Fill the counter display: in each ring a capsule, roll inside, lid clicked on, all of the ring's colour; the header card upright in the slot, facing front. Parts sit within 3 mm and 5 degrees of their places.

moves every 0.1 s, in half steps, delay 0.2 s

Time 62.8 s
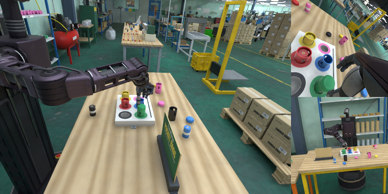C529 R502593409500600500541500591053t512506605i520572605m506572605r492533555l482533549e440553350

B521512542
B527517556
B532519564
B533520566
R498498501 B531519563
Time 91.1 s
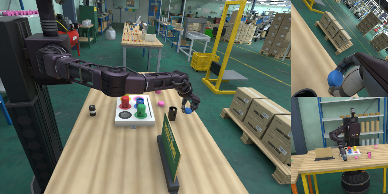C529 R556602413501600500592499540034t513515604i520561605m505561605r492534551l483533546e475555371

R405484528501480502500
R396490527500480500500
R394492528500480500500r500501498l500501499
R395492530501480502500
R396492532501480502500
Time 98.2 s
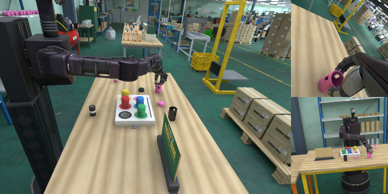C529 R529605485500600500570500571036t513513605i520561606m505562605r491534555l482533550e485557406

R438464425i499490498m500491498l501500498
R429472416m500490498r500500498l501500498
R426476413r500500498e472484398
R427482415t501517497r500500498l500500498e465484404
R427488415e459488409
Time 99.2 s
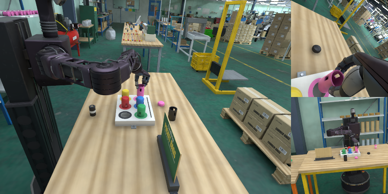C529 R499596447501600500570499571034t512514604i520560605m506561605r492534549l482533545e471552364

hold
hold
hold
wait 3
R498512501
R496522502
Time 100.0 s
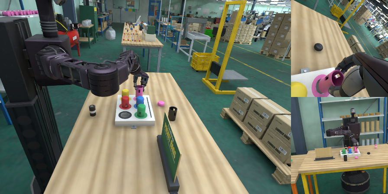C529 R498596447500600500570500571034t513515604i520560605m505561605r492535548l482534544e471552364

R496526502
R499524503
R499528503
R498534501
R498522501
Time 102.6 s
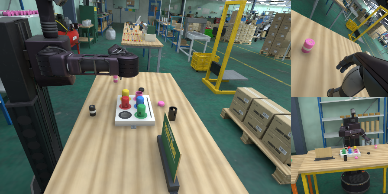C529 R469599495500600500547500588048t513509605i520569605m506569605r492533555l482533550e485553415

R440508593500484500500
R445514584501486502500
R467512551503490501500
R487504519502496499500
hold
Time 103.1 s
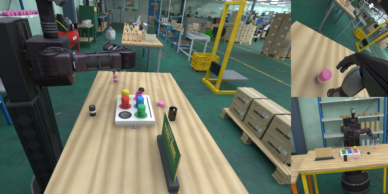C529 R454602518500600499534501594048t513509605i520569605m506569605r492533555l482533550e480556437

hold
hold
hold
R497518499t500505500i500495500m500495500
R499534498
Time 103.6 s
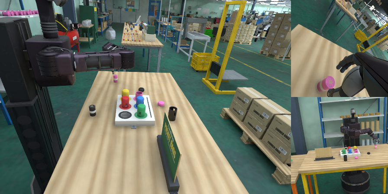C529 R454602519500600500533500594048t513509605i520569605m506569605r492533555l482533550e480556438

R499536498t500505500i500495500m500495500
R500526500t500504500i500495500m500495500
R498516501t500504500i500495500m500495500e498506501
Rt500504500i500494500m500495500e500494500
Rt500504500i500494500m500495500
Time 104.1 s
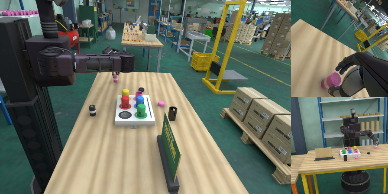C529 R454609519500600500533500594034t513516605i520561605m506562605r492533555l482533550e480560437

Rt500504500i500494500m500495500
Rt500505500i500494500m500495500
R499494498t499500500i500499500m500495500
R507474486t500505499i499497499m500498499
R519452469t501512497i499495498m500497498r500501498l501500498
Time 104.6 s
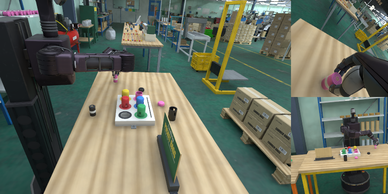C529 R454609519500600500533500594026t513518605i521556606m506556606r492533555l482533550e480559437

R534452442t502518495i499492497m499495497r500500497
R548464420i499492498m499494498
R556474407t501516496i499491498m499492497r500500498l501500498
R559476406r500500498
R557476406m500492497r500500498l500500498e503480386
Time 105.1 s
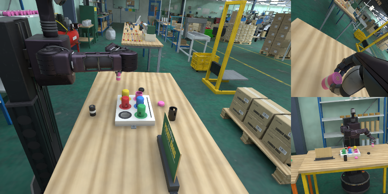C529 R464599502500600500533500594023t513520604i520556606m505556605r492534552l483533548e485554418

R556474407e494476385
R556476407r500500498l500500498
R557476406
R557476406
R556476409i498491497r500501498l500501498
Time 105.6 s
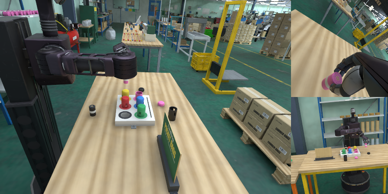C529 R480593477500600500533500594023t513520604i521555606m505556605r492533550l482533545e482550389

R556476409
R556478409
R553492415e460504430
R545506428r499501499l500501500e466508447
R527510459e480502472
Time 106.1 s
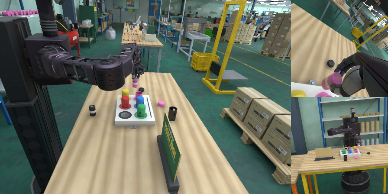C529 R495588453500600500533500594023t513520604i520555605m505556605r492534548l482534543e472550366

R508504485e491504486
Re498502496
hold
R499502503
R499508503
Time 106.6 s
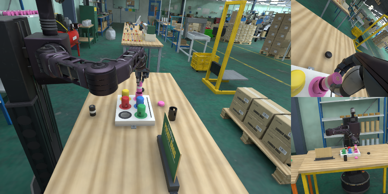C529 R498590447500600500533500594023t513520604i520555605m505556605r491535547l482535543e470551362

R497516504
R497524504
R499530503
R499546503
R498556501
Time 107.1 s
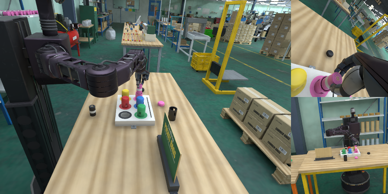C529 R498594447500600500533500594023t513520604i520555605m505556605r491535547l482535543e470553363

R498540501
R498514501
hold
hold
Rt500508499i499495499m500496499
R498502501t500499500i500499500m500499500
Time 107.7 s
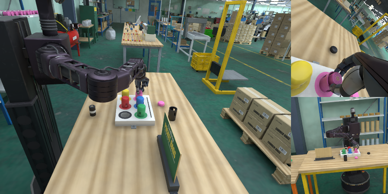C529 R498602447500600500533500594023t513520604i520555605m505556605r491535547l482535543e470556363

Rt500498500i500502500m500502500
R501498502t500497500i500505500m500505500
R516478501t500491500i500513500m500512500r500500501l500500501
R536458501t500486500i500520500m500517500r500498503l500499503
R564476499t500490500i500514500m500513500r500499505e515488517
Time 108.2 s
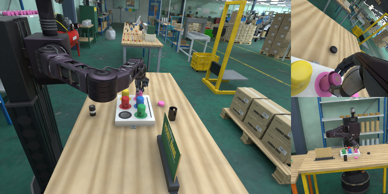C529 R500601447500600500533500594033t512515605i520561606m505561605r491535547l482535543e470556363

R585510497i500506500l501498504e521502530
R594536497r500500502l501499503e524516537
R590552497r500500502l501499503
R581556497
R570550498r500500502
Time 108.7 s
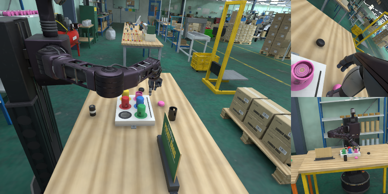C529 R521604446499600500533500594056t512505605i520574606m505574605r492534552l482533548e475558371

R542530500r500500502l500500501
hold
hold
hold
R498500501
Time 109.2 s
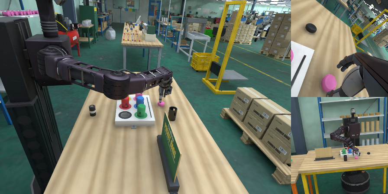C529 R531611446500600500533500594056t512505605i520573606m505574605r492534555l482533550e478562377

hold
R498508501t500504500i500496500m500495500
R498524501
R498536501t500504500m500495500
R496534502t500504500i500496500m500495500
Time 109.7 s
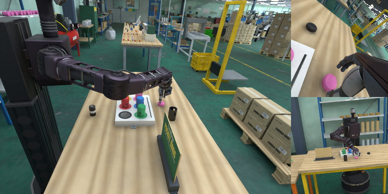C529 R531613446500600500533500594051t512507605i520571606m505570605r492534555l482533550e478563377

R498520501t500504500i500496500m500495500
R497508499t500504500i500496500m500495500
Rt500504500i500495500m500495500
Rt500504500i500495500m500495500
Rt500504500i500494500m500495500
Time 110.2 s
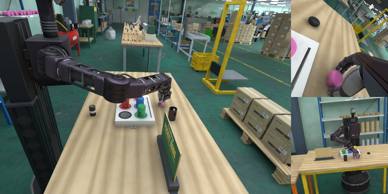C529 R531618446500600500533500594039t513513605i520565606m505563605r492534555l482533550e478566377

Rt500499500i500494500m501500500
Rt500502499i500498499m500499499
Rt501509499i499497499m500497499l500500499
R495486503t501516497i499495498m500493498r500500498l501500498
R486464502t501517497i499493499m500492498
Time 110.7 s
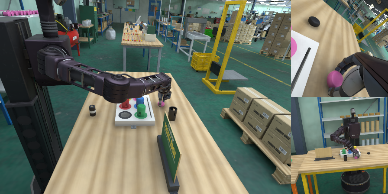C529 R531618446500600500533500594036t512513604i520561605m505561605r492534555l482533550e478566377

R469448504i499492499r500500497l501500498
R444442504l501500498
R431440504r500500498
R427440504i499492498r500500498l500500498e483462464
R426442507
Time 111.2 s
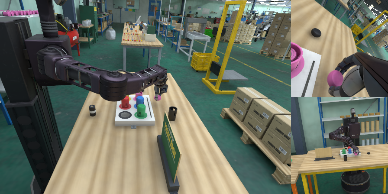C529 R521606446501600500534500594034t512515604i520561606m505561605r492534552l483533547e475560371

R423444506r500500498l500500498
R423464506
R425494505r500501498l500501498
R443510505
hold
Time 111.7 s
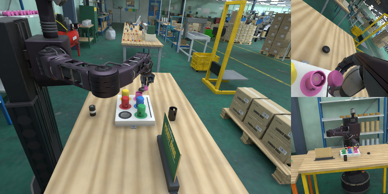C529 R502596447501600500534500594034t512514604i520561605m505561605r492534549l482533544e471554363

R493502503
Rr500501499l500501499
hold
R498500501
R498502501t502519496i499490498m500490497r499501499l500501500
R498510501t503530491i498485496m499485494
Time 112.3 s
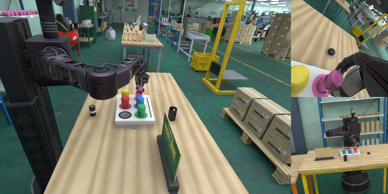C529 R498597447500600500533500594034t512514604i520561605m505561605r492535548l482534543e470554363

R498520501t503534488i498483495m499483493
R498522501t503535488i498482495m499483493e501502497
R498520501
R498520501
R498526501
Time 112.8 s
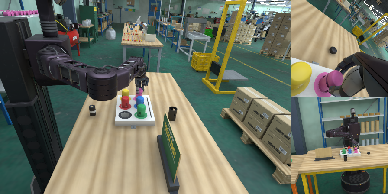C529 R498601447500600500533500594032t512515604i520560605m504560605r491536547l481535543e470555362

R498524501
R498530501
hold
R500524500
R500506500
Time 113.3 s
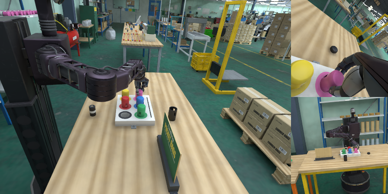C529 R498603447501600501534499594032t511515604i520559605m504559604r491536547l481535543e470556362

R499488498
R500486500
hold
hold
hold
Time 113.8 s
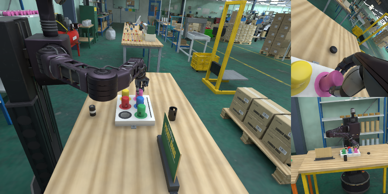C529 R498602447500600500533500594032t512515604i520560605m504560605r491536547l481535543e470555362

hold
R498506501t503527492i498487496m500487496
R498512501t501510499i499495499m500496499
R498510501t500499500i500501500m500501500
Rt500497500i500503500m500503500
Rt500495500i500505500m500505500
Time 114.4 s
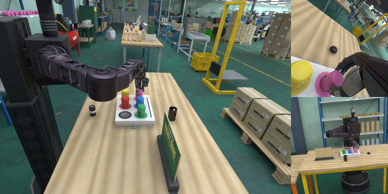C529 R498603447500600500533500594034t512514605i520560605m504560605r491536547l481535543e470556362

R498496501t500490499i500511500m500512500r500500503l500499503
R499460503t501493500m501510500r500499503l500499502
R497428504t501497500i500506500m501506500r500498506l501498505
R496442502t501501500i500501500m501501500l500499502
R496476502t500502500r500500503
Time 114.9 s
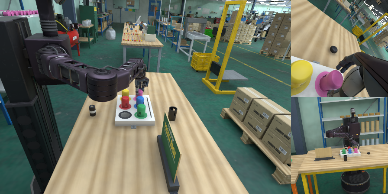C529 R499598447500600500534500594054t512505604i520572605m505572605r491535550l481534545e470553362

Rr500500502l500500501
hold
Rr500500502
Rl501500501
Rl501500501
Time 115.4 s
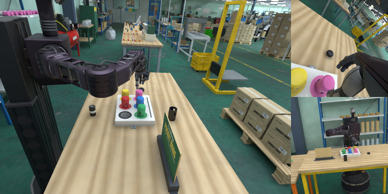C529 R498593447500600500533500594053t513507604i520572605m505572605r491534555l482533549e470552362

R499500503l500500501
Rl500500501
Rl500500501
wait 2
B497497500
B489490500
B477479499
B467469499
B460463499
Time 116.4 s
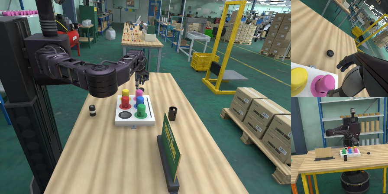C529 R497593445500600499533501594053t513507604i520572605m505572605r491534555l482533550e466552357

B458461499
B461464499
B468470499
B478479499
B490490500
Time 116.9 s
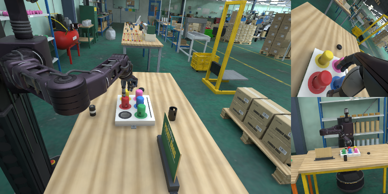C529 R481593419500600500534500594053t513507604i520572605m505572605r491534555l482533550e452552333

hold
hold
hold
hold
hold
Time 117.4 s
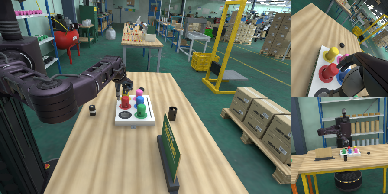C529 R479593416500600500534500594053t513507604i520572605m505572605r491534555l482533550e450552330

hold
hold
R529500502500510500500t500498500i500502500m500502500
R564502500500520500500
R590504499500528500500
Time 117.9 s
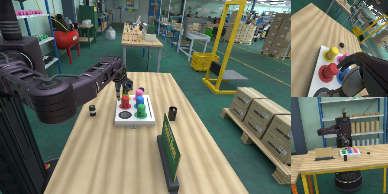C529 R479593415500600500534500594053t513507604i520572605m505572605r491534555l482533550e450552331

R599504499500532500500
R604504499500534500500
R604506499499534498500e526498545
R606508499499534498500e527494552
R606508499499534498500
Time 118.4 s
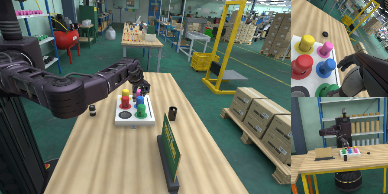C529 R504594414499600500558501581056t512505604i520573605m505574605r491534555l482533550e456553340

R604510499499536498500
R602514500499534498500
R602518500500534496500
R590518499500530496500
R555512500499518498500
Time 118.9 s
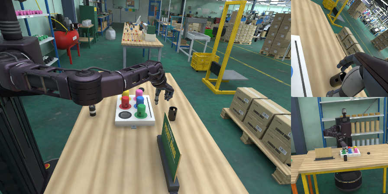C529 R532597414499600500580501560056t512505604i520574605m505574605r491534555l482533550e463554359

R518504500499506498500
R500498500
hold
hold
hold
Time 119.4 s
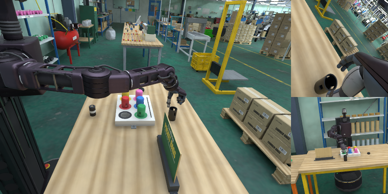C529 R542600413500600500586500551056t512505604i520574605m505574605r491534555l482533550e465556367

R497516504t500506500i500496500m500495500
R496532502
R498536501i500495500m500495500
R498528501t500505500i500495500m500495500
R496516502t500504500i500495500m500495500
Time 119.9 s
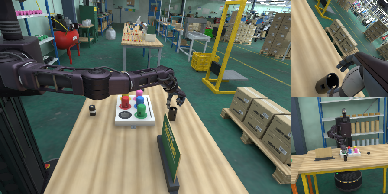C529 R542604413500600500586500551048t513510604i520570605m505570605r491534555l482533550e465559367

Rt500504500i500495500m500495500
Rt500504500i500495500m500495500
Rt500504500i500495500m500495500
Rt500499500i500494500m500501500
R496494502t500504500i500498500m500499500
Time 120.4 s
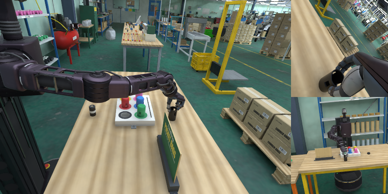C529 R542607413500600500586500551037t513514605i520563606m505563605r491534555l482533550e465560367

R487474500t501511498i499496499m500496499r500500498l501500499
R473450499t501518496i499494498m500492498l501500498e496466464
R447436496t501517496i499492498r500500497
R425434491t501517497i499490498m500491498l501500498
R413434490r500500498l500500498
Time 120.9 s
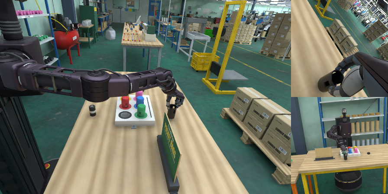C529 R538601413500600500586500551034t513516604i520562605m505563605r491534554l482533548e464554360

R410436492r500500498
R408438493r500500498l500500498
R408446493
R403466491r500500498l500501498e472478449
R396486490e470486450
